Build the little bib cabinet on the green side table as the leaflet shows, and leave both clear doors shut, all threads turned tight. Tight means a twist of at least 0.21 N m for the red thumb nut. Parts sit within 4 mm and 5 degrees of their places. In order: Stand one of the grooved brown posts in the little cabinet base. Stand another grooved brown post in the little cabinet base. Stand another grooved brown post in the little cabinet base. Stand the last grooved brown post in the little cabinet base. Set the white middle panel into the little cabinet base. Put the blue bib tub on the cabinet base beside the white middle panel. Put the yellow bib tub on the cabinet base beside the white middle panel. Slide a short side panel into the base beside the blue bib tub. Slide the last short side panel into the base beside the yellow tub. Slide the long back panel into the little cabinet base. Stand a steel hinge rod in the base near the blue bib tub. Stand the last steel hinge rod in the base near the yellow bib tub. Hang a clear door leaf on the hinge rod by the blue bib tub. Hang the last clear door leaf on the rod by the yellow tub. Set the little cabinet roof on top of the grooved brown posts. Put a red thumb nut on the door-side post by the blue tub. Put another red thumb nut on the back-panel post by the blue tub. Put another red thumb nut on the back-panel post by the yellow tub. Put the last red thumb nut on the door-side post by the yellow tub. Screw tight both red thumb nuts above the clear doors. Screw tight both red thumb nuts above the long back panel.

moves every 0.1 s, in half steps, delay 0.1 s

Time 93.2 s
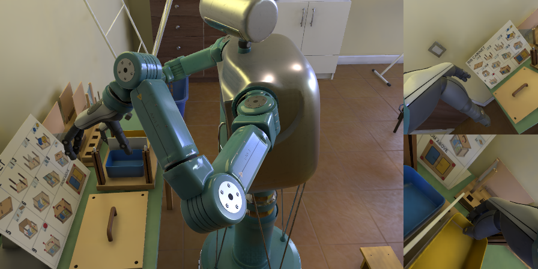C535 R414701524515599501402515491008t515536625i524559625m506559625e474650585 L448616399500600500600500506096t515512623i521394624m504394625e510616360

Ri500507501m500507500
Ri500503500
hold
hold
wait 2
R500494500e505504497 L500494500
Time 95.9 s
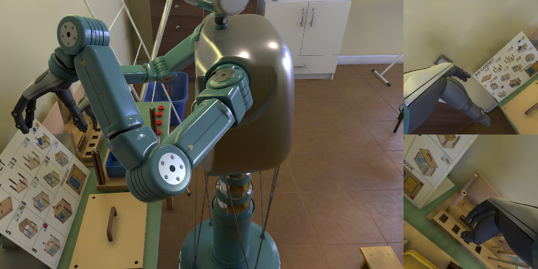C535 R386686527516599501402516490024t515527625i524566625m506566625e456647578 L420601403500600500600500506096t515512623i521394624m504394625e480604368

B514497500
hold
hold
hold
hold
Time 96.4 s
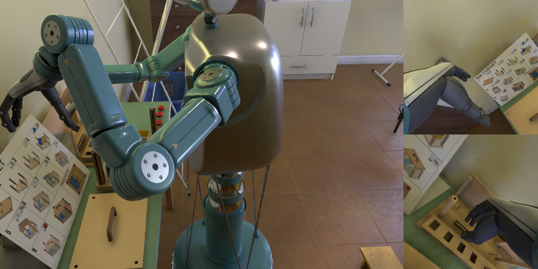C535 R383686528515599501402515490024t515527625i524566625m506566625e452647579 L418600403500600500600500506096t515512623i521394624m504394625e477604368

hold
hold
R496494512i500501500m501501500 L508514499500502500500e522498489
R489488529500500502500m501502500 L516532499e548498477
R480476553499502504500 L529556494500504500500e580500468
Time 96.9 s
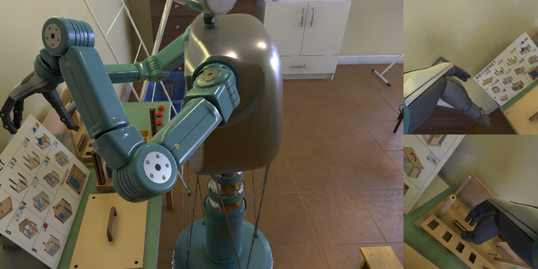C535 R382685530515599501402515491024t515527625i524566625m506566625e452647579 L418603403500600500600500505096t515512623i521394624m504394625e479604368

R472466575499502506500m500501500 L540578492500508500500
R468460590499502506500 L546590491500510500500
R465460596499502506500 L550594494500510500500
R463462597501502506500 L549594496500510500500
R464466600501502506500 L549596496502510500500
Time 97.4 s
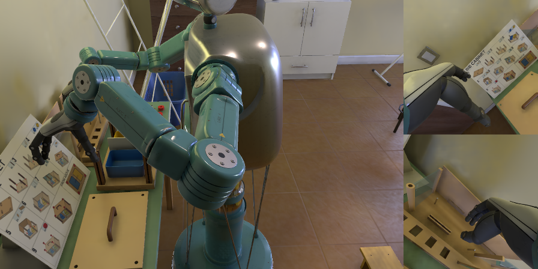C535 R374676551510599500401510492026t515527625i524567625m507568625e453642590 L429624401500600499600500498096t515512623i521394624m504394625e508597360

R464476602499502506500 L550596492502510500500
R462486601499502506500 L550596492502510500500
R462496601499502506500 L550596492500508500500
R462500601501502506500 L548596493500508500500
R465504598501502506500 L548596493500510500500
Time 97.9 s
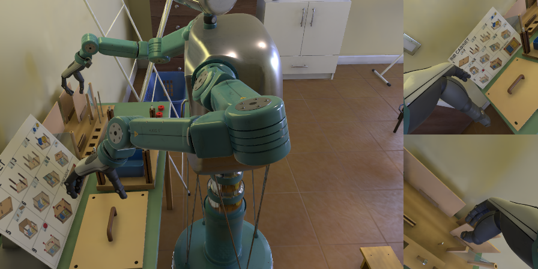C535 R364672578505600500400505494026t515527625i524567625m507568625e454635598 L443650399500600500599500489096t515512623i521394624m504394625e527577364

R468506588501502506500 L550594494500510500500
R476506561 L550590494500510500500
R487506534 L543584495500508500500
R494504515500500502500 L531562495500506498500
L519538497
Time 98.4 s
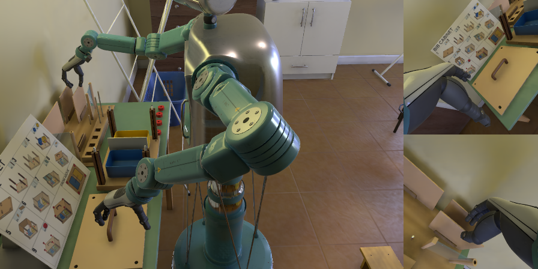C535 R357673595502600500400502495026t515527625i524567625m507568625e452631599 L455674398500600500598500481096t515512623i521394624m504394625e529581363

L510518500498502500500
hold
hold
hold
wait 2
R500500498
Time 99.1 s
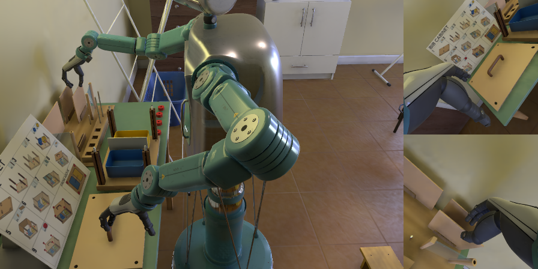C535 R357673595501600500400501495026t515527625i524567625m507568625e452631599 L457677398500600500598500480096t515512623i521394624m504394625e529584363

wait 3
R500506498
R502516498
R502528500
R502534500500500502500t500504500i500498500m500497500
R502530500t500506500i500496500m500495500
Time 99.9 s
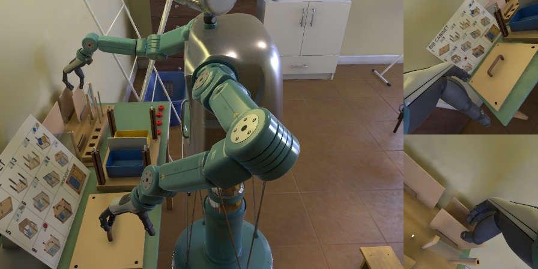C535 R358677595501600500400501494025t515527625i524567625m507567625e453633598 L457677398500600500598500480096t515512623i521394624m504394625e529584363

R502522500t500506500i500496500m500495500
R500510500t500506500i500496500m500495500
Rt500505500i500496500m500495500
Rt500505500i500495500m500495500
Rt500505500i500495500m500494500
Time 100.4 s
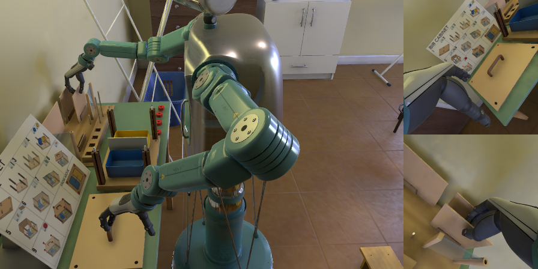C535 R358681595500600500400500495010t515536625i524561625m507560626e453634598 L457677398500600500598500480096t515512623i521394624m504394625e529584363

Rt500505500i500495500m500494500
Rt500506500i500495500m500494500
Rt500502499i500495500m500499499
Ri500494500
Rt501510496i499497498m499494497
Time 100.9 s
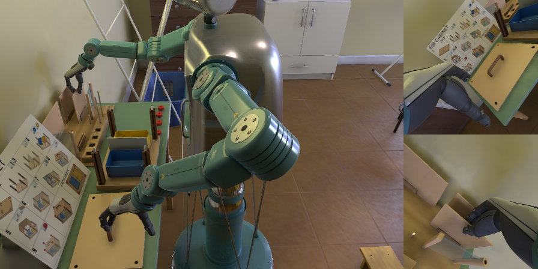C535 R358681595500600500400500495001t515539626i524555626m507555626e453634598 L457677398500600500598500480096t515512623i521394624m504394625e529584363

Rt502519493i498494496m499491496
Rt503525490i497492495m499489495
hold
R500498500t503522491m499489495
R500488500i498491496
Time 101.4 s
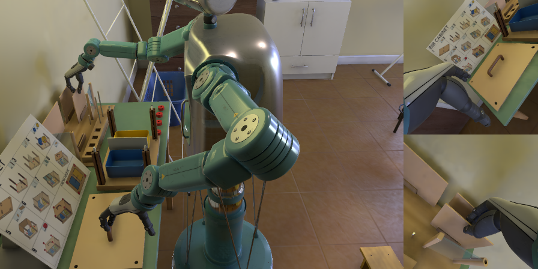C535 R358681595500600500400500495000t515541624i524554625m507554625e453634598 L457677398500600500598500480096t515512623i521394624m504394625e529584363

R500472500
R500450498
R503434496500498500500
R511434479502492500500
R523444459502486502500e513490522
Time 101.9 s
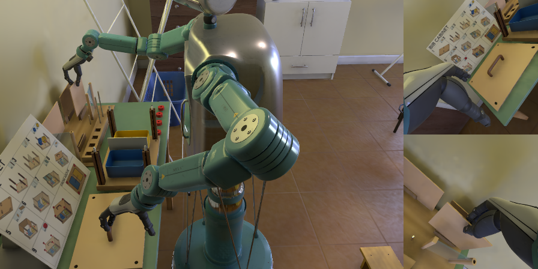C535 R359669593500600500400500492000t515541624i524555625m507554626e454631601 L457677398500600500598500480096t515512623i521394624m504394625e529584363

R537458433502478502500
R546470414502470502500
R552476403502466502500
R552476401502464502500
R552478401502464502500
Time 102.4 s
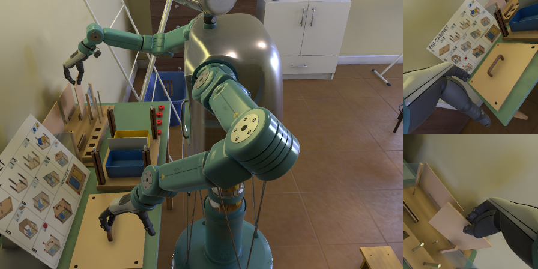C535 R370660571497600502406498466000t515541624i524555625m507554626e458632604 L457677398500600500598500480096t515512623i521394624m504394625e529584363

R554478403502466502500m498488494
R554478401502466502500
R552476401502464502500
R552476401502464502500
R552476403502466502500
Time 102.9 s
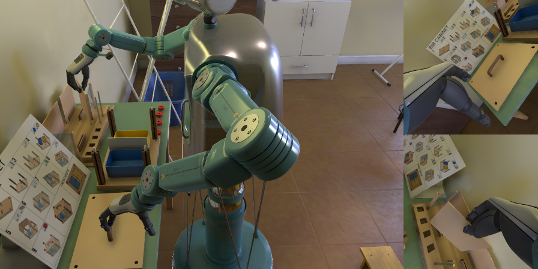C535 R383655547493600503420496441000t515541624i524555625m506553625e458634603 L457677398500600500598500480096t515512623i521394624m504394625e529584363

R555476405504466503500
R559478406504464503500
R565478409502464502500
R568476413502466502500
R570476416502466502500t501521492
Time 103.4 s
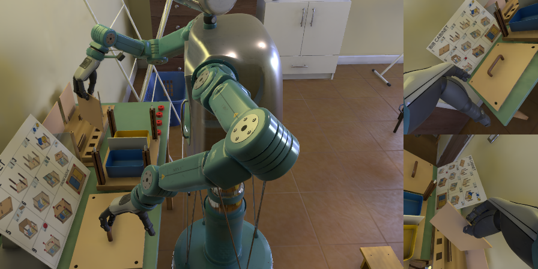C535 R400648520489599503445497417000t515541624i524555625m506553625e450635593 L457677398500600500598500480096t515512623i521394624m504394625e529584363

R570476414502466502500
R572476414502466502500
R572478416502466502500
R572478416504464503500
R570476416504464503500
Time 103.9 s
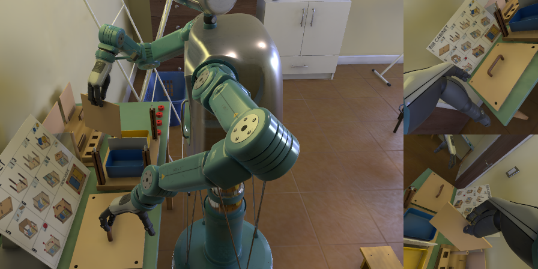C535 R417642500486599502471497404000t515541625i524555625m506553626e444635582 L457677398500600500598500480096t515512623i521394624m504394625e529584363

R572476414502466502500
R569478418502466502500
R562484427502470502500e478478436
R552492439502476502500e478468456
R532500463500484502500e487478478
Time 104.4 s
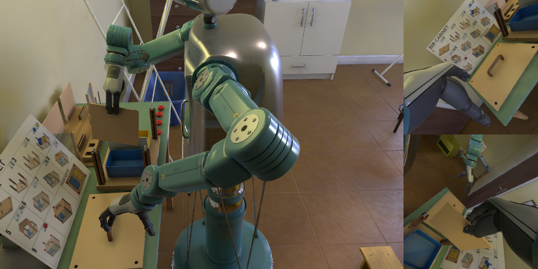C535 R435637479483598500500500400000t515541625i524555625m506553626e437630563 L457677397500600500598500480096t515512623i521394624m504394625e529584363

R515506482e497494491
L500500500
hold
Rt501521491i498491497m499488493
R500500500500498500500
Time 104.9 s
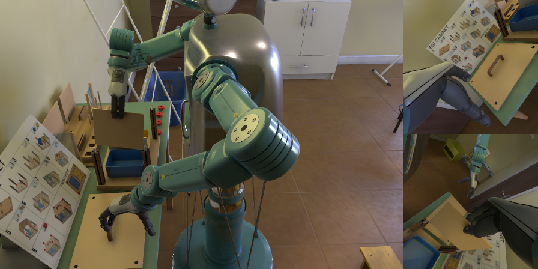C535 R438638475482598499505500400000t515541625i524555625m506553626e435628560 L457677397500600500598500480096t515512623i521394624m504394625e529584363

hold
hold
hold
R500498502500496502500
R500500502499492506500
R502500502497490506500
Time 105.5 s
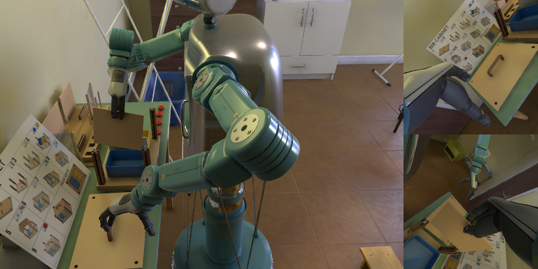C535 R438638475481598498508500400000t515541625i524555625m505553625e435628560 L457677397500600500598500480096t515512623i521394624m504394625e529584363

R502502502497490506500
R500506502
R500512500
R502512500
R502510500
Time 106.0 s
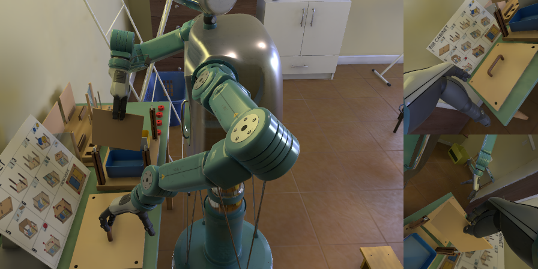C535 R438640475478597496513499401000t515541625i524555625m505553625e436629562 L457677397500600500598500480096t515512623i521394624m504394625e529584363

R504508499500500498500
R506506499501500496500
R502504502501500494500
R493502507501500492500
R489502508501500492500
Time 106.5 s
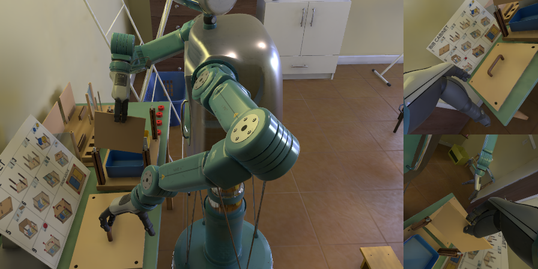C535 R439642475481598496514499401000t515541625i524555625m505553625e436630562 L457677397500600500598500480096t515512623i521394624m504394625e529584363

R491504507499500494500
R497504506499500496500
R501504506501500496500t500520492i498489496m500488493
R506502503
R508504499500500498500
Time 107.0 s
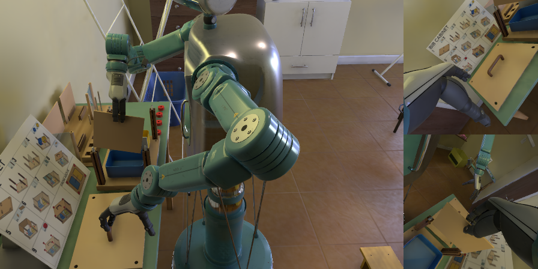C535 R438643477486599496513498401000t515541625i524555626m506553625e437631564 L457677397500600500598500480096t515512623i521394624m504394625e529584363

R502508498501500494500
R492510499502500490500
R486510500500500490500
R486510500499500492500
R482508501501500492500
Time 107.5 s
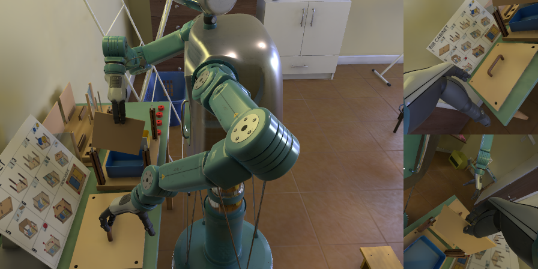C535 R437644477491600496514498401000t515540625i524554626m507553624e438632564 L457677397500600500598500480096t515512623i521394624m504394625e529584363

R478506501501500494500
R484506498m499490495
R493506495
R497504493
R497502491
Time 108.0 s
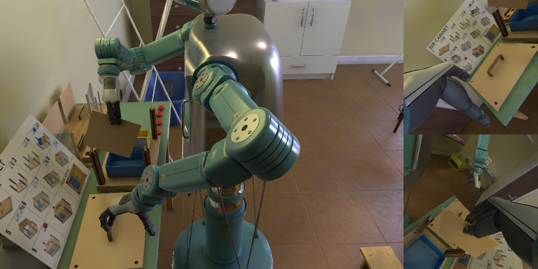C535 R434645476495600496514497401000t515540625i524554626m507552624e438632564 L457677398500600500598500480096t515512623i521394624m504394625e529584363

R497504493
R497504495
R498506502
R497508506
R497508506
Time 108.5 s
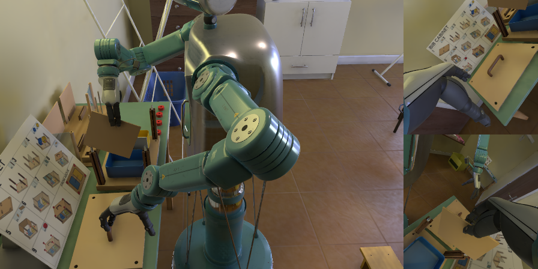C535 R434645475495600496514497401000t515540625i524554626m507552624e437632562 L457677397500600500598500480096t515512623i521394624m504394625e529584363

hold
hold
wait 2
R499500504502504500500
R501494506504508503500
R501492504
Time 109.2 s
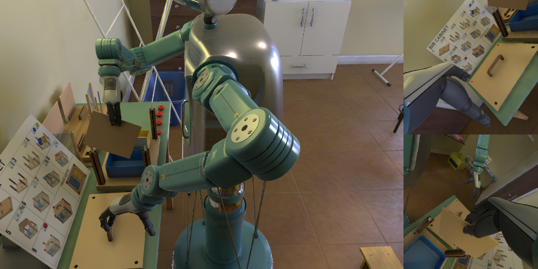C535 R435645476495600497512498401000t515540625i524554626m507552624e438632563 L457677397500600500598500480096t515512623i521394624m504394625e529584363

R502492502
R502494500500502500500
R500496500500504500500
R500498502500504500500
R500498502500504500500
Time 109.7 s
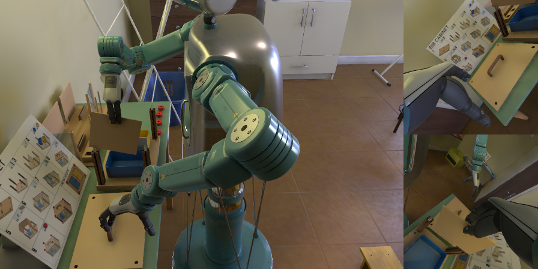C535 R435644477494600498508499400000t515540625i524554625m508553625e437631563 L457677397500600500598500480096t515512623i521394624m504394625e529584363

R500500502500504500500
R500500502
R502500502500504500500t501521491m498490495
R502500502
R500500500500500500500
